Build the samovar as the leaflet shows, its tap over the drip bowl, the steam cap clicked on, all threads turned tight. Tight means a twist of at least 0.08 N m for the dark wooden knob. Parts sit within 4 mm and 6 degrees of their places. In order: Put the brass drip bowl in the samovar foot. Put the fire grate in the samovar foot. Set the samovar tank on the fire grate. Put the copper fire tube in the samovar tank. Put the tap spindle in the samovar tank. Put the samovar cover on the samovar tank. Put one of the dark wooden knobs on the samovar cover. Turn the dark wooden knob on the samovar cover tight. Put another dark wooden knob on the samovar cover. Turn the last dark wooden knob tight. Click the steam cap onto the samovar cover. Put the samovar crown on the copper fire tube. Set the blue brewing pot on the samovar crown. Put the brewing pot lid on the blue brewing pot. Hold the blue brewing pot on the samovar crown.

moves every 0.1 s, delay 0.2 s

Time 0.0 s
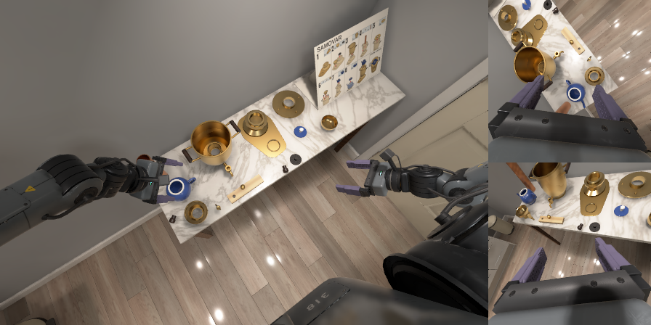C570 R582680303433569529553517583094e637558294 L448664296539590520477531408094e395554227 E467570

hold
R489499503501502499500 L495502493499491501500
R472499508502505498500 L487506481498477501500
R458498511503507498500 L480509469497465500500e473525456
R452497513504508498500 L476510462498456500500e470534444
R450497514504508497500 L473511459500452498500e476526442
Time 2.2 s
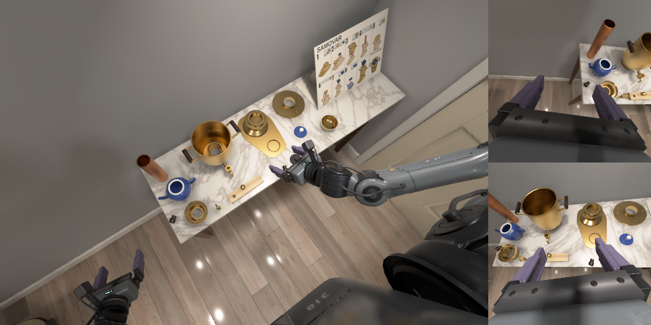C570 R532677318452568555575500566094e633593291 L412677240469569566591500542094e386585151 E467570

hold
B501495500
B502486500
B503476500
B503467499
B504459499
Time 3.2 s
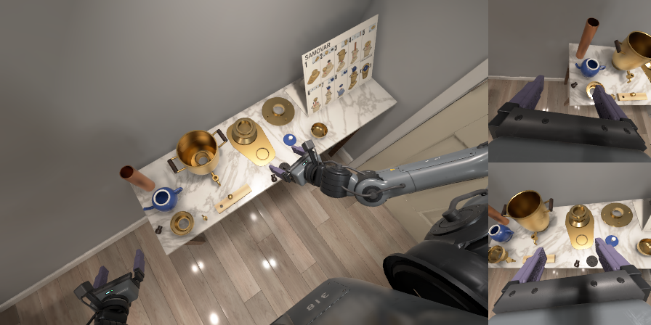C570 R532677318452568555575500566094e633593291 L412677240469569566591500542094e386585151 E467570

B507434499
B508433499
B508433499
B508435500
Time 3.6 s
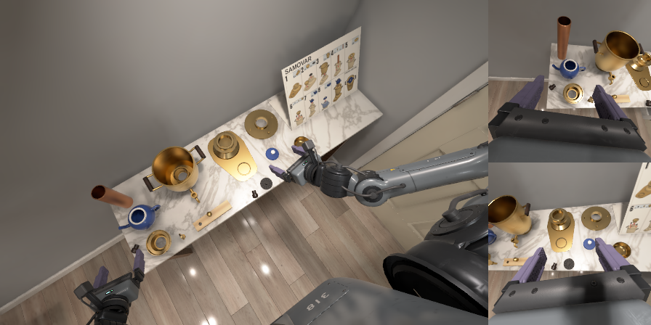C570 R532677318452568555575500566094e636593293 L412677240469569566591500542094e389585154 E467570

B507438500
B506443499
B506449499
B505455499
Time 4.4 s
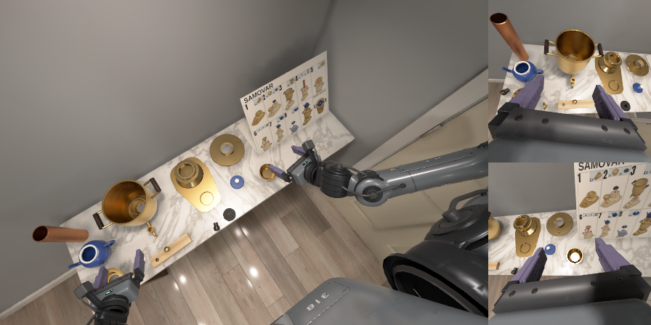C570 R532677318452568555575500566094e633593290 L412677240469568566591500542094e386585151 E467570

hold
hold
hold
hold
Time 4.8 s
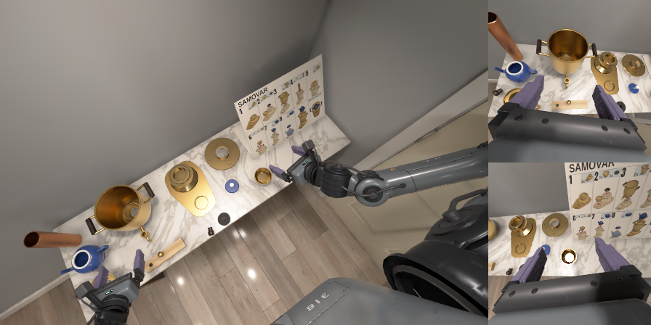C570 R532677318452568555575500566094e633593291 L412677240469569566591500542094e386585151 E467570

hold
hold
E503500
E521499
E551498
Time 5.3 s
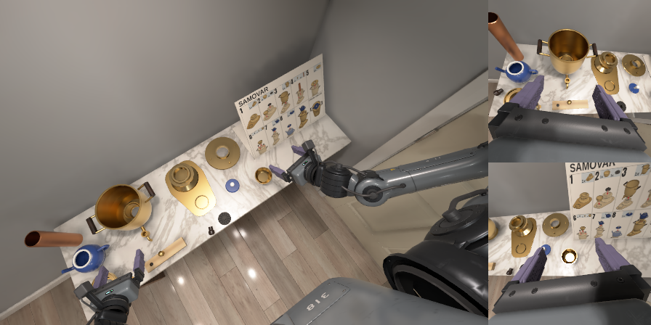C570 R532677318452568555575500566094e633593291 L412677240469568566591500542094e386585151 E467570

E584497
E607496
E613496
E599496
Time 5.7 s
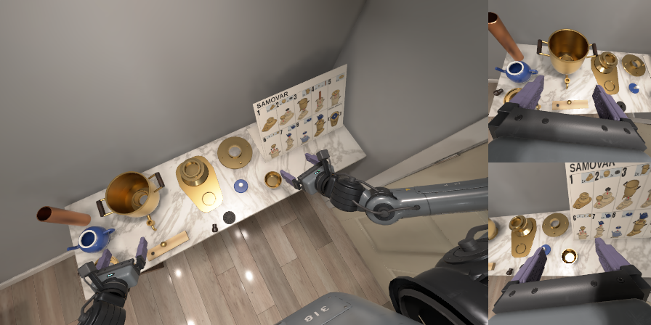C570 R542677313459568561583500556094e639593273 L413677251478568569595500531094e376585166 E474570

E567498
hold
hold
hold
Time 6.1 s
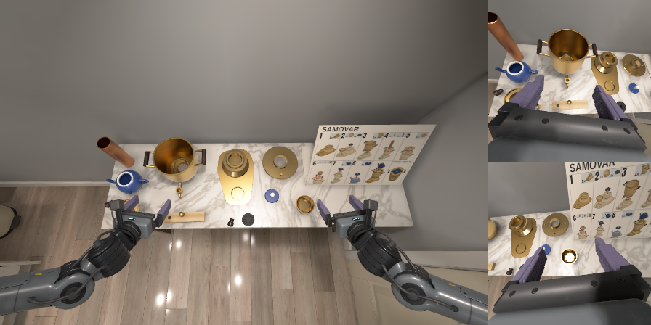C569 R573678284493568573599500510094e640593203 L430677290513568572598500482094e357585232 E502569

hold
hold
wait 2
R500503500e500503500 L500503500e500503500
R500510500e500511500 L500511500e500511500
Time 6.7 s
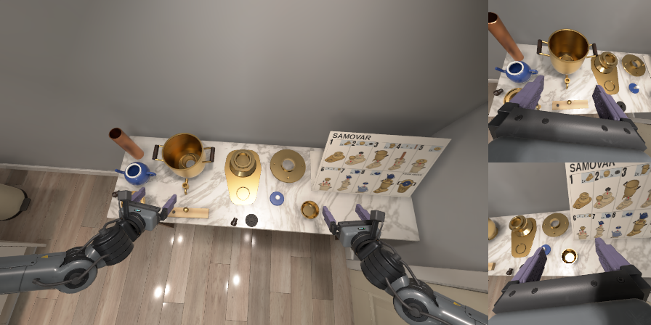C569 R575678280496568573600500505094e638593196 L432677293516568571597500477094e357585239 E505569

R500519500e500519500 L500519500e500519500
R500524500e500523500 L500523500e500523500
R500524500e499524500 L500524500e501523501
R500522500e499522500 L500523500e501522501
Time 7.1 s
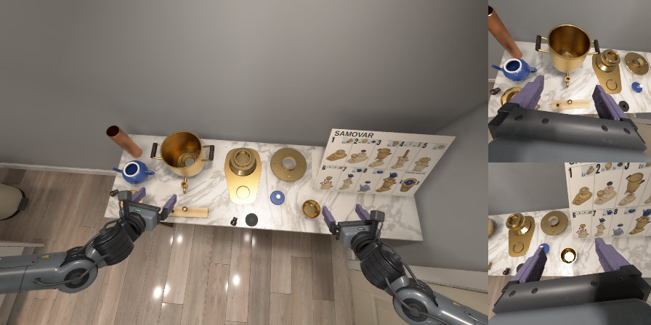C569 R575678280496568573600500505094e638592196 L432678293516569571597500477094e357584239 E505569

R500517500e501518500 L500518500e499518499
R500509500e501511500 L500509500e498511498
Re501503500
hold
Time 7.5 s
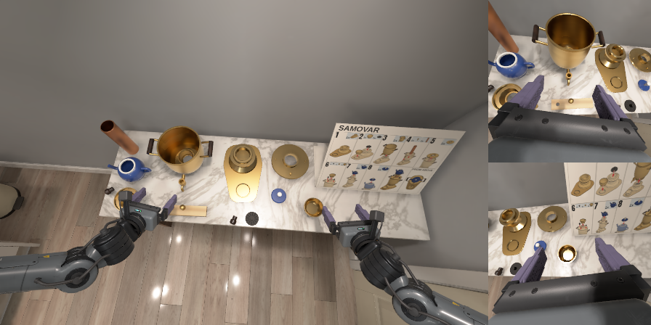C569 R575678280496568573600500505094e638593196 L432678293517568571597500477094e357585239 E505569

hold
hold
R496515502500502500500
R492529505499505500500
R487539506499507500500
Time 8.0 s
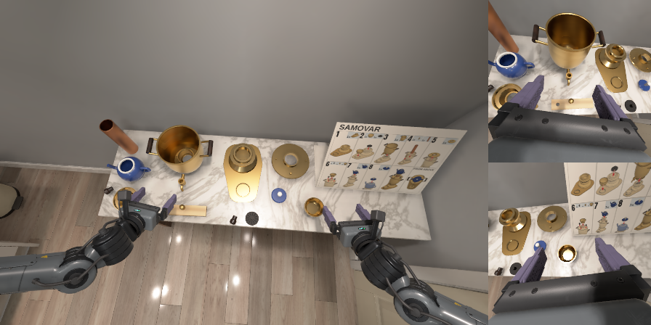C569 R575677280496568573600500505094e638593196 L432677293516568571597500477094e357585239 E505569

R487543507499507500500
R487544506499507500500
R488540506499507500500
R492530504499505500500
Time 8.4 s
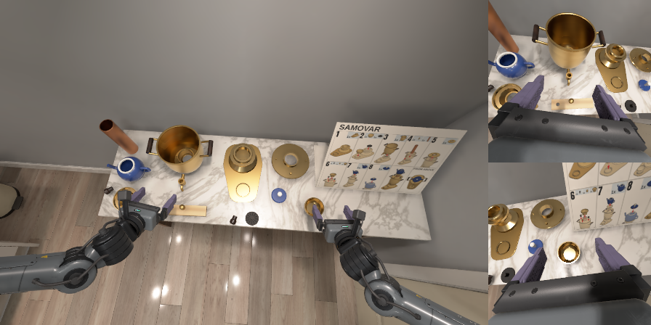C569 R571693283503569572600500496094e629611196 L432677293516569571597500477094e357585239 E505569

R497520502
R500512500
R500506500
R500503500
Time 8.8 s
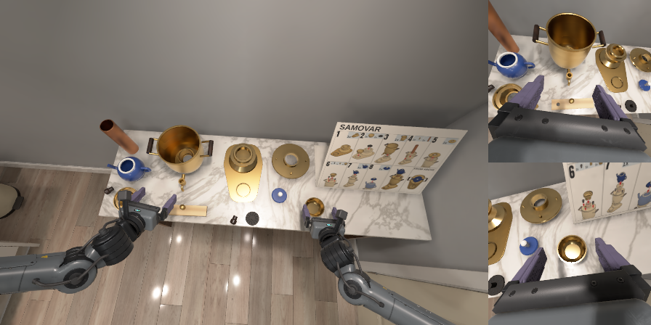C569 R567707285508570571599500489094e620623197 L432677293516568571597500477094e357585239 E505569

hold
hold
hold
R500511505500501500500
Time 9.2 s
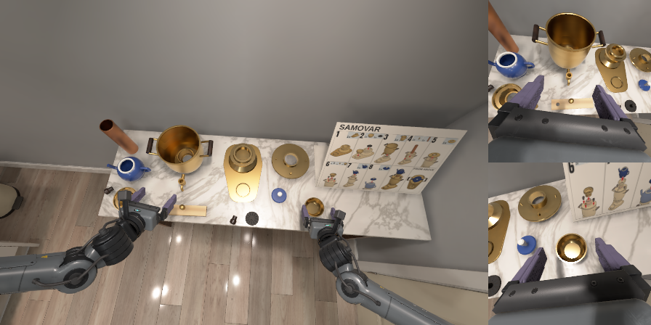C569 R567709285508570571599500490094e619624197 L432677293516568571597500477094e357585239 E505569

R501521509
R500522511500500501500
R501520510
R502519509
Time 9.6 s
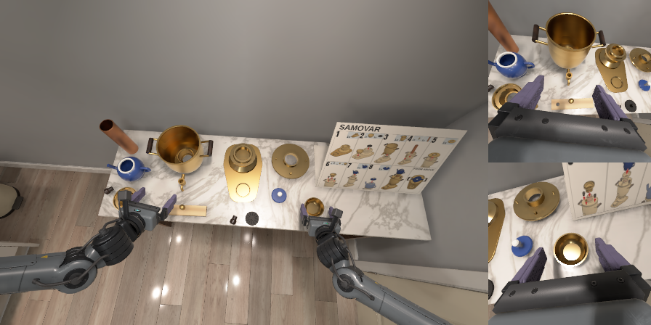C569 R567714288508570571599500489094e616627198 L432677293516568571597500477094e357585239 E505569

R500516507
R500509503
R500503501
hold
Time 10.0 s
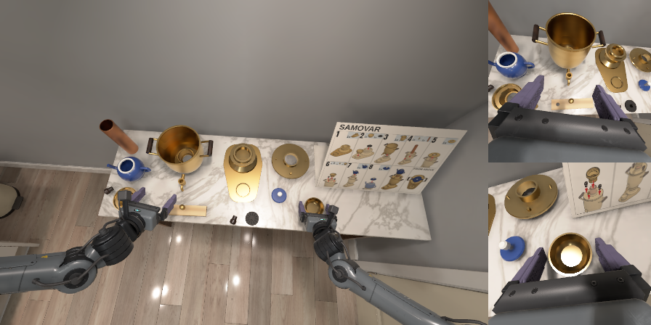C569 R568721291508570571599501489094e612630201 L432677293516568571597500477094e357585239 E505569

R500500500500500500460
R500500500500500500460
R500500500500500500460
hold
hold
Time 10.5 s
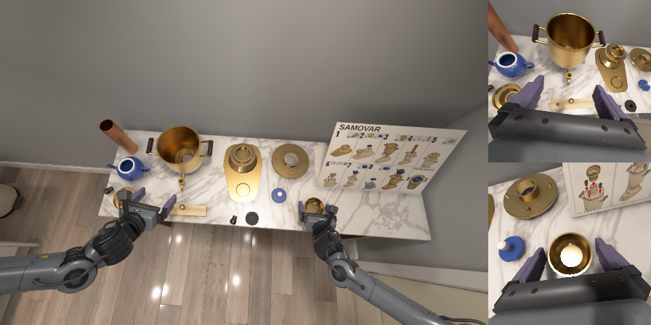C569 R568722291508570571599501489094e612631201 L432677293516568571597500477094e357585239 E505569

R500500500500500500460
R500500500500500500490
R500500500500500500490
R500498500500500500490
R500488500
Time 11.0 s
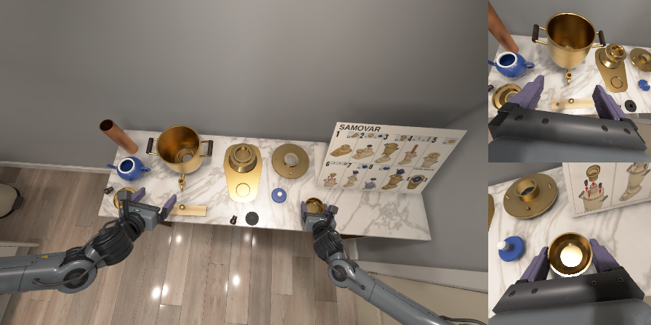C569 R568722291508570571599500489075e612631201 L432677293516568571597500477094e357585239 E505569

R500478500
R501477500
R501481500
R500489500
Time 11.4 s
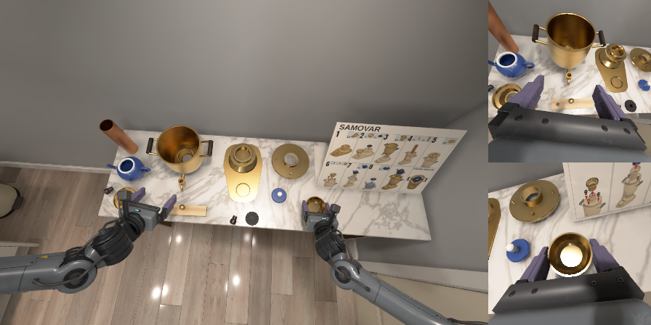C569 R568716291508570571599500489075e614628200 L432677293517568571597500477094e357585239 E505569

hold
hold
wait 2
R485496505500496500500
R469492510500492500500
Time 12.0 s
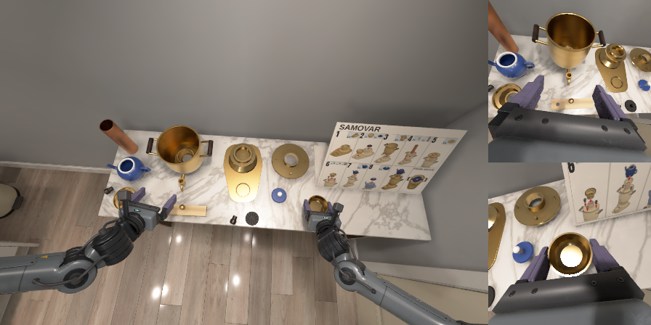C569 R568712291508570571599500489075e617626200 L432677293516568571597500477094e357585239 E505569

R458492513500490500500
R455494513500489500500
R460495511500490500500
R466496509500491500500
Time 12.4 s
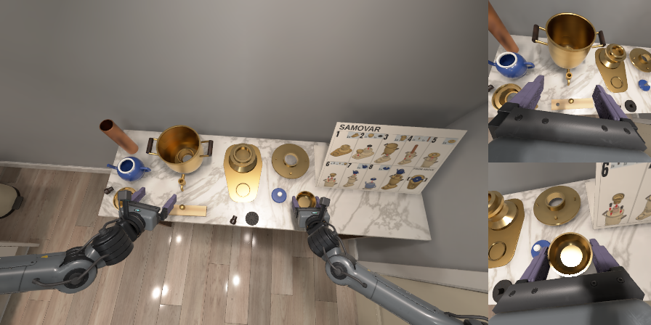C569 R554709296499570571600500501075e614629203 L432677293516568571597500477094e357585239 E505569

R464498510500490500500
R458498512500489500500
R452499513500488500500
R449501513500488500500
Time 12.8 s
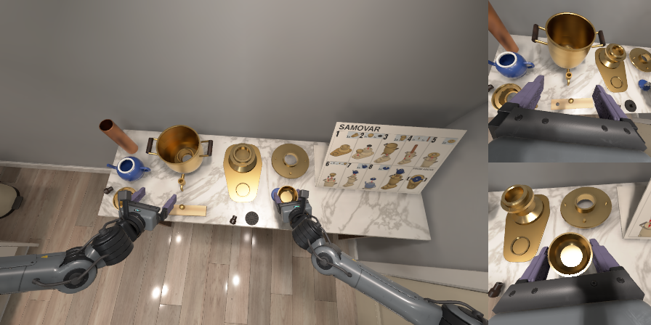C569 R540708300490570571599500514075e608633209 L432677293516569571597500477094e357585239 E505569

R449505513500487500500
R450507512500487500500
R451509511500487500500
R454511510499488500500
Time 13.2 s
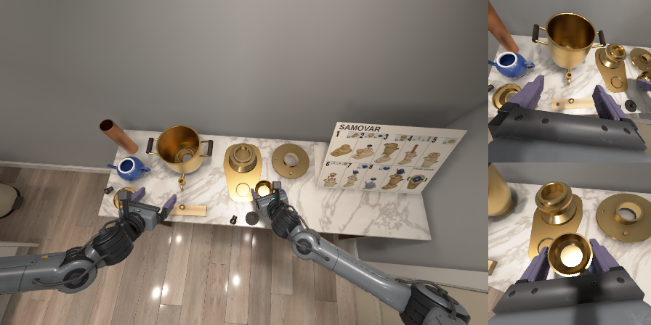C569 R515710306476570567594500534075e597638218 L432677293516568571597500477094e357585239 E505569

R468513507499492501500
R483515503500496501500
R495513500500498500500
R499507500
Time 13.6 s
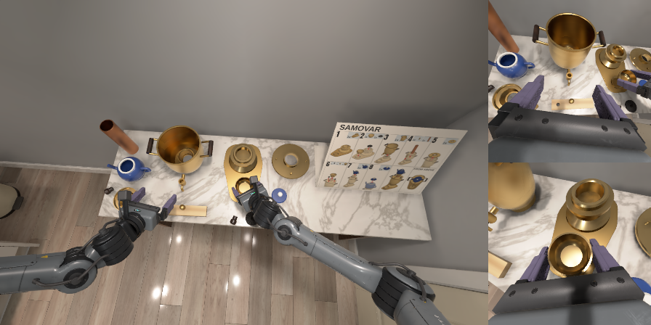C569 R498715311466570563588500547075e586641227 L432677293516568571597500477094e357585239 E505569

R500503501
R500501500
hold
hold
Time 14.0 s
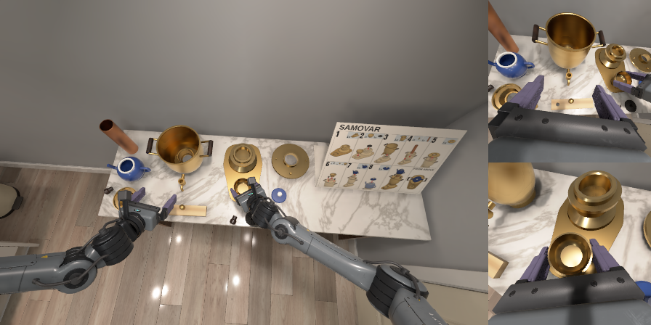C569 R497718311465570562587500549075e583642228 L432677293516568571597500477094e357585239 E505569

hold
R501501499
R501503499
R501505499501500500500
R500505500
R500505500
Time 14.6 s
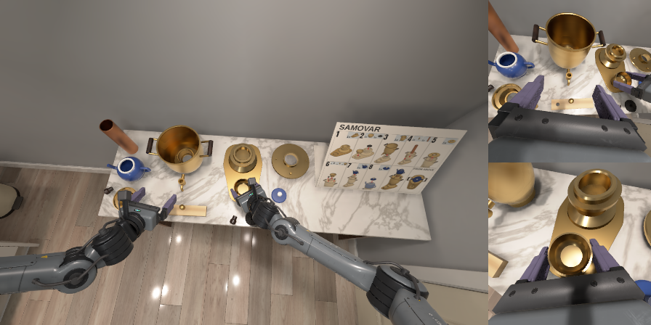C569 R498719310465570562587500549075e583642228 L432677293516568571597500477094e357585239 E505569

R499505500
hold
hold
hold
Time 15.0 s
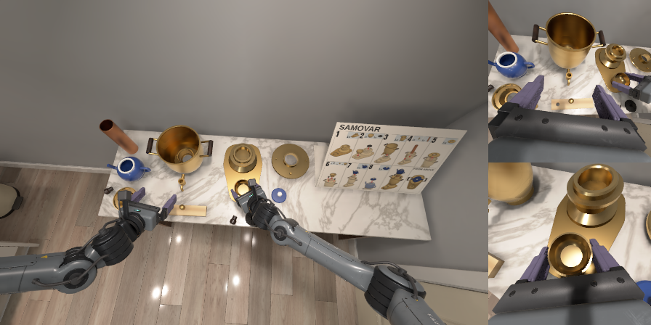C569 R498721310465570563587500548075e582642228 L432677293516568571597500477094e357585239 E505569

R500501499499500500517
hold
hold
hold
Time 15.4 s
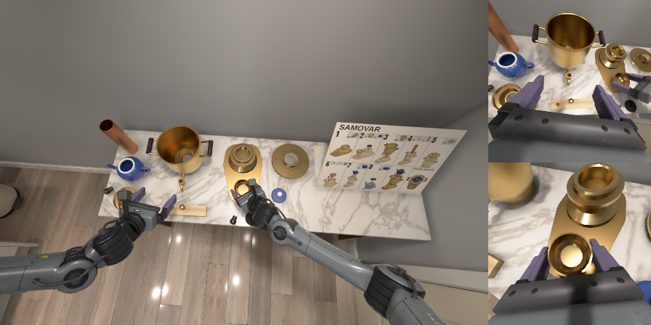C569 R498721310465570562588500548075e582642227 L432677293516568571597500477094e357585239 E505569

hold
hold
hold
hold
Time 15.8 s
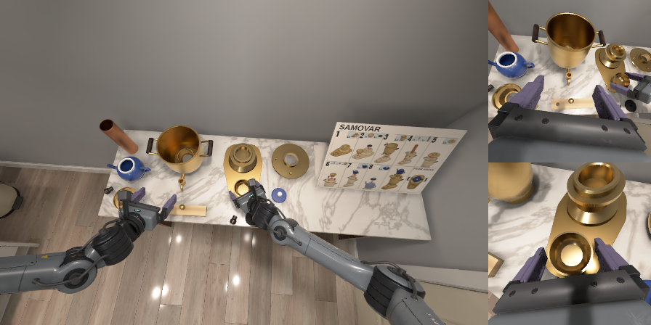C569 R498722310465570562587500548092e582642227 L432677293516568571597500477094e357585239 E505569

R502493498 L508503498500502500460
R504481493 L521508496500505500460e508516507
R510472489501501500500 L535514493500508500460
R516468489501502500500 L544518491500510500500
R524469491501505500500 L548519491500511500500
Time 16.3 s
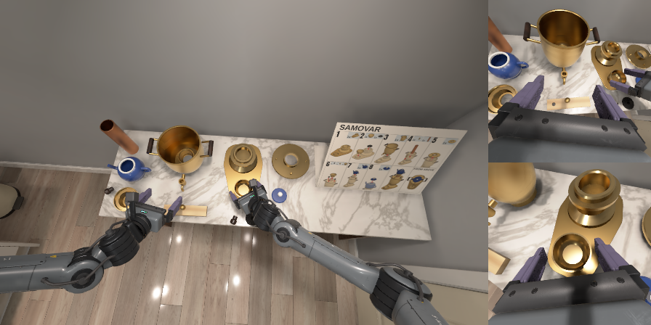C569 R499716308465570563588500548092e584642227 L438680292520569570596500473094e359589240 E505569

R535471497501508500500e529492485 L548518490500511500460
R542475500501510500500e529490484 L548518489500511500470
R546477502502511501500e528488485 L548519489500511500500
R546477503503511501500 L548519490500511500500
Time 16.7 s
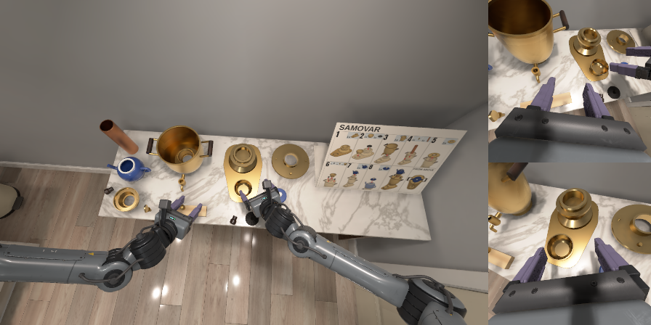C569 R511703305471569566592499540092e597638221 L459688287531569566590500457047e368602249 E505569

R546478502502512500500 L547519490500511500500e531522518
R544478502502512500500 L547519489500511500500
R541480502502510501500 L547518490500511500500
R535483501502509501500 L547518489499512500500
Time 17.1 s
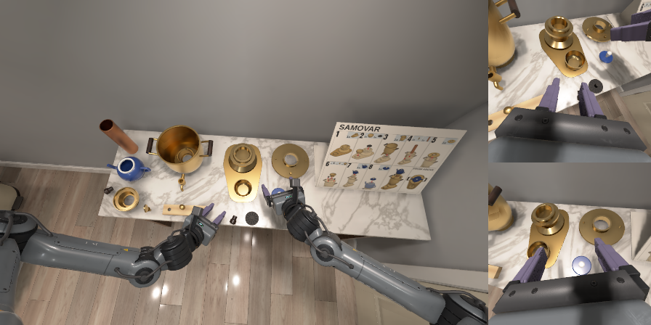C569 R531693305483567572597499523092e609632215 L480697282542568560582500443038e381614256 E505569

R527487501501507500500 L545518490499511500500
R516492501501504500500 L535517492500509500500
R507496501 L522515494500506500500
L510512497
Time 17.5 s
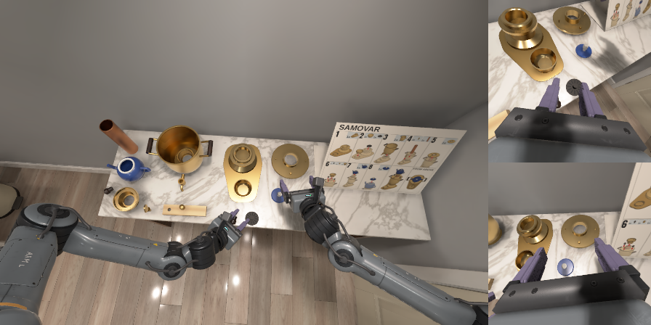C569 R544686306491565575599500513092e616626211 L498704279550569553572500431038e395622261 E505569

L503508499
L501504500
L500502500
hold
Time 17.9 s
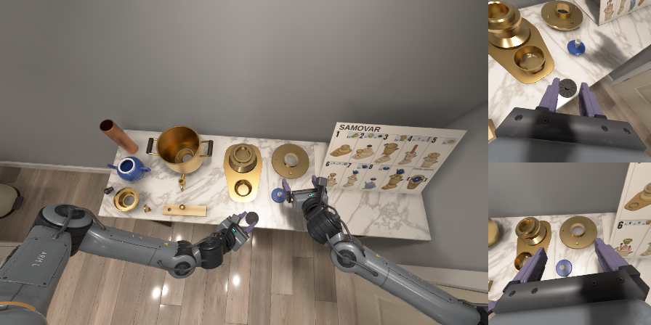C569 R546685306492565576599500511092e618625210 L504709277553569550569500427038e401625261 E505569

hold
hold
hold
L504511503500501499500
L507521507e514506502
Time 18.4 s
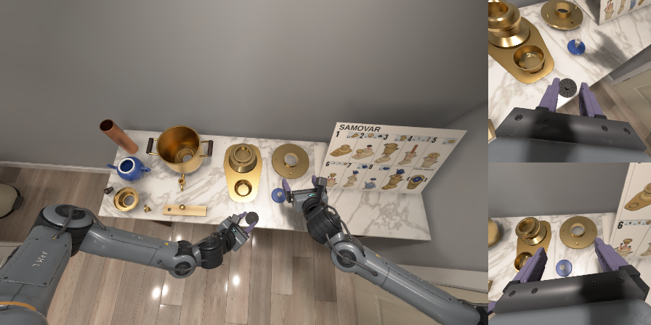C569 R546685306492565576599500511092e617625210 L504710277553569550569500427038e401626261 E505569

L509522507
L507520507
L506519506
L505516505
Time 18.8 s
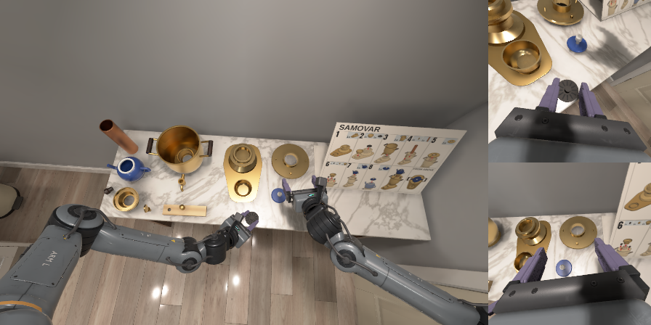C569 R546685306492565576599500511092e617625210 L507718279554568550568500427038e406628261 E505569

L503509503
L501503500
hold
L499500500500500500462
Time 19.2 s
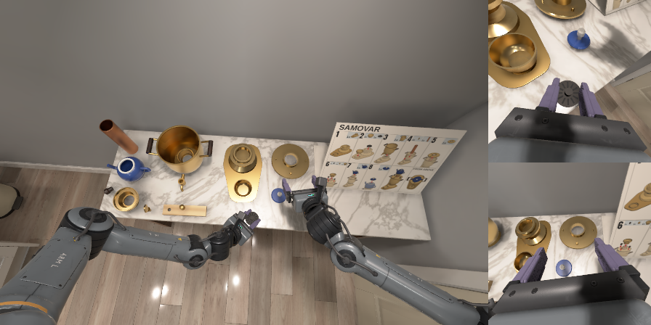C569 R546685306492565576599500511092e617625210 L509723281554568550568500427038e410630260 E505569

hold
hold
hold
hold
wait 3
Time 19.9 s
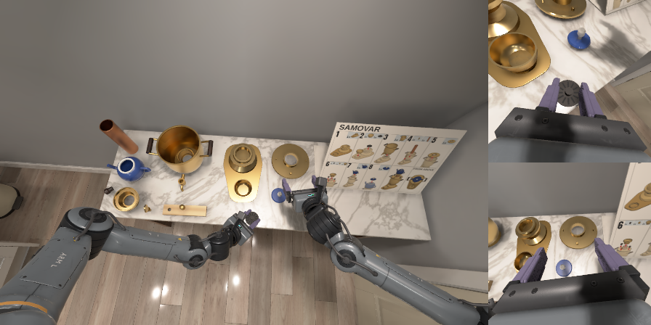C569 R546685306492565576599500511092e617625210 L509723281554568550568500427038e410630260 E505569

hold
hold
L500498500
L500489500
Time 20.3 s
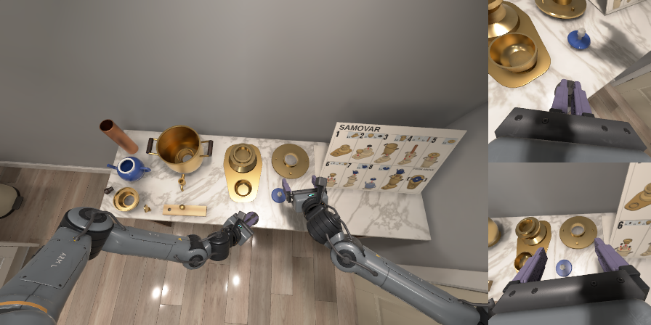C569 R546685306492565576599500511092e617625210 L509723281554568550568500427013e410630260 E505569

L500479500
L500477501
L501480501
L501488500
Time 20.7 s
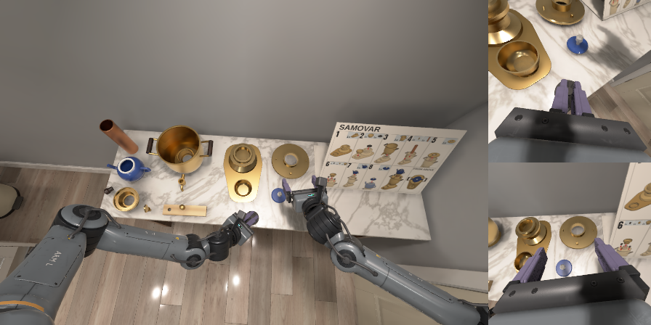C569 R546685306492565576599500511092e617625210 L509719281554568550568500427013e408629261 E505569

hold
hold
hold
R500500500
L499497508500499500500
